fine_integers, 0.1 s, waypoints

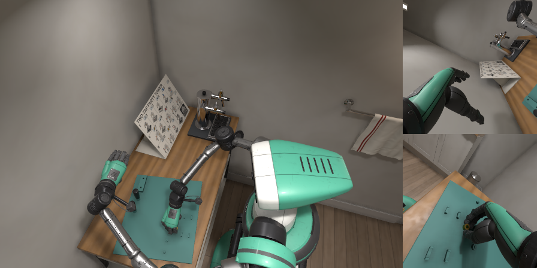R 417 58 803, 1 0 -100, 1 100 0, 9, tips 14 33 125, 24 59 126, 6 55 126, -10 40 66, -22 39 59. L 642 29 1161, 42 -50 -76, 14 86 -49, 96, tips 15 12 123, 21 -106 124, 4 -106 125, -13 -107 122, -28 -104 102. Base. Camera 169 502 2084, 18 -62 -76, -95 -30 2
41667,5795,80344,80,31326,10,904,1447,3271,12508,2450,5876,12620,644,5475,12562,-968,4002,6586,-2162,3919,5939,64163,2897,116131,291,25852,-7313,9600,1505,1201,12308,2110,-10568,12423,399,-10622,12529,-1254,-10690,12154,-2814,-10438,10221,0,0,0

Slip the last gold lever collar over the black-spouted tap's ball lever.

41635,5720,80232,81,31343,-60,0,1545,4288,12193,2251,5086,12399,648,5243,12353,-968,4002,6386,-2105,3930,5851,64125,2932,116043,267,25850,-7343,9600,1503,1199,12308,2111,-10566,12423,399,-10620,12530,-1255,-10691,12154,-2815,-10437,10222,-4,-27,-1
